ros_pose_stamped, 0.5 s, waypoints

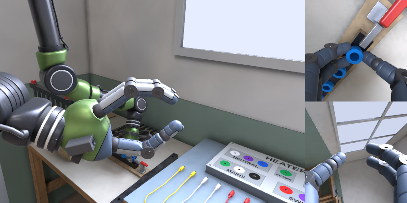R 404 -221 502, 97 0 25, -25 0 97, 30, tips 0 -24 146, 12 23 147, -12 23 147. L 348 336 53, 0 5 -100, -26 -97 -5, 14, tips 0 16 144, 12 -16 146, -12 -15 145. Base. Camera 357 -504 619, 8 94 -34, 100 -8 3
right_pose: {position: {x: 0.4043, y: -0.2208, z: 0.5017}, orientation: {x: 0.433, y: 0.431, z: 0.559, w: 0.561}}
right_gripper: {position: 0.0300}
right_thumb: {thumb_x: 0.0000, thumb_y: -0.0242, thumb_z: 0.1457}
right_index: {index_x: 0.0115, index_y: 0.0229, index_z: 0.1467}
right_middle: {middle_x: -0.0115, middle_y: 0.0229, middle_z: 0.1467}
left_pose: {position: {x: 0.3478, y: 0.3365, z: 0.0533}, orientation: {x: -0.991, y: 0.129, z: 0.005, w: 0.024}}
left_gripper: {position: 0.0140}
left_thumb: {thumb_x: 0.0000, thumb_y: 0.0158, thumb_z: 0.1436}
left_index: {index_x: 0.0115, index_y: -0.0157, index_z: 0.1455}
left_middle: {middle_x: -0.0115, middle_y: -0.0148, middle_z: 0.1453}
base: {forward: 0.0000, left: 0.0000, turn_left: 0.000}

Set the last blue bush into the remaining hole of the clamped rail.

right_pose: {position: {x: 0.4040, y: -0.2209, z: 0.5018}, orientation: {x: 0.432, y: 0.431, z: 0.559, w: 0.561}}
right_thumb: {thumb_x: 0.0000, thumb_y: -0.0245, thumb_z: 0.1458}
right_index: {index_x: 0.0115, index_y: 0.0232, index_z: 0.1468}
right_middle: {middle_x: -0.0115, middle_y: 0.0232, middle_z: 0.1468}
left_pose: {position: {x: 0.3475, y: 0.3365, z: 0.0533}, orientation: {x: -0.991, y: 0.129, z: 0.005, w: 0.024}}
left_gripper: {position: 0.0190}
left_thumb: {thumb_x: 0.0000, thumb_y: 0.0191, thumb_z: 0.1444}
left_index: {index_x: 0.0115, index_y: -0.0192, index_z: 0.1458}
left_middle: {middle_x: -0.0115, middle_y: -0.0183, middle_z: 0.1458}
